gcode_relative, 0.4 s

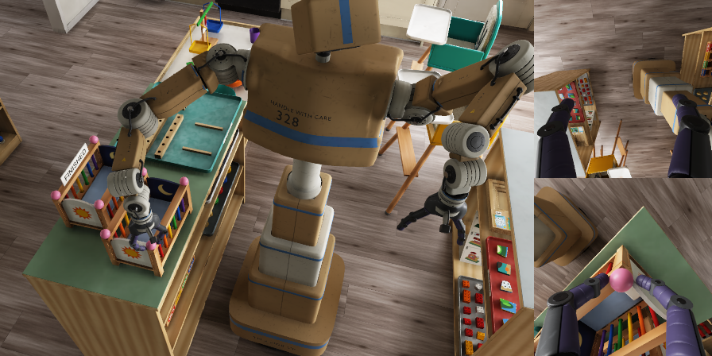R 409 -408 190, 0 0 -100, 71 -70 0, 35, tips 0 -27 146, 0 25 147. L 324 374 481, 0 0 -100, 0 -100 0, 126, tips 0 75 146, 0 -74 147. Base. Camera 1073 122 1439, -63 -15 -76, -28 96 4

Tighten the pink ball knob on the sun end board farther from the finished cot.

T1 G91 G1 X-1.3 Y2.0 Z2.1 A0.1 B0.1 C43.5 S35.9
